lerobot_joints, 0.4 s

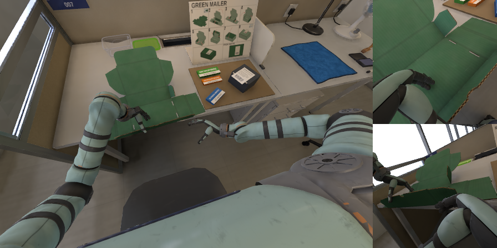R joints 32 74 -75 117 51 22 61, 345 -145 26, -15 92 -37, 99 16 -1, 81, tips 13 -10 103, 18 90 104, 3 90 105. L joints 33 16 -21 108 77 -122 86, 436 57 39, -44 -31 -84, -90 15 41, 81, tips 13 9 103, 18 -89 104, 2 -89 105. Torso joints 202. Base. Head -16 53. Camera 149 -23 552, 42 -17 -89, -28 -96 5
{"right_j1.pos": 31.9, "right_j2.pos": 74.2, "right_j3.pos": -75.3, "right_j4.pos": 116.7, "right_j5.pos": 51.5, "right_j6.pos": 22.4, "right_j7.pos": 60.7, "right_grip.pos": 100, "right_thumb_x.pos": 12.6, "right_thumb_y.pos": -10.3, "right_thumb_z.pos": 103.3, "right_index_x.pos": 18.0, "right_index_y.pos": 89.5, "right_index_z.pos": 104.0, "right_middle_x.pos": 3.3, "right_middle_y.pos": 90.2, "right_middle_z.pos": 104.7, "left_j1.pos": 32.6, "left_j2.pos": 15.8, "left_j3.pos": -21.3, "left_j4.pos": 108.5, "left_j5.pos": 76.8, "left_j6.pos": -122.4, "left_j7.pos": 86.2, "left_grip.pos": 100, "left_thumb_x.pos": 12.9, "left_thumb_y.pos": 9.0, "left_thumb_z.pos": 103.2, "left_index_x.pos": 18.0, "left_index_y.pos": -89.3, "left_index_z.pos": 103.9, "left_middle_x.pos": 1.7, "left_middle_y.pos": -89.4, "left_middle_z.pos": 105.3, "t1.pos": 201.8, "forward.pos": 0.0, "left.pos": 0.0, "turn_left.pos": 0.0, "pan.pos": -16.3, "tilt.pos": 53.4}

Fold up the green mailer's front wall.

{"right_j1.pos": 31.9, "right_j2.pos": 74.0, "right_j3.pos": -75.1, "right_j4.pos": 116.8, "right_j5.pos": 51.7, "right_j6.pos": 22.2, "right_j7.pos": 60.6, "right_grip.pos": 100, "right_thumb_x.pos": 12.4, "right_thumb_y.pos": -10.9, "right_thumb_z.pos": 103.0, "right_index_x.pos": 17.6, "right_index_y.pos": 89.1, "right_index_z.pos": 103.9, "right_middle_x.pos": 3.3, "right_middle_y.pos": 90.1, "right_middle_z.pos": 104.7, "left_j1.pos": 32.7, "left_j2.pos": 15.8, "left_j3.pos": -21.6, "left_j4.pos": 106.6, "left_j5.pos": 78.4, "left_j6.pos": -123.6, "left_j7.pos": 87.5, "left_grip.pos": 82, "left_thumb_x.pos": 13.6, "left_thumb_y.pos": 4.0, "left_thumb_z.pos": 105.2, "left_index_x.pos": 18.0, "left_index_y.pos": -89.7, "left_index_z.pos": 103.9, "left_middle_x.pos": -5.6, "left_middle_y.pos": -78.6, "left_middle_z.pos": 107.4, "t1.pos": 201.3, "forward.pos": 0.0, "left.pos": 0.2, "turn_left.pos": 0.0, "pan.pos": -16.3, "tilt.pos": 53.4}
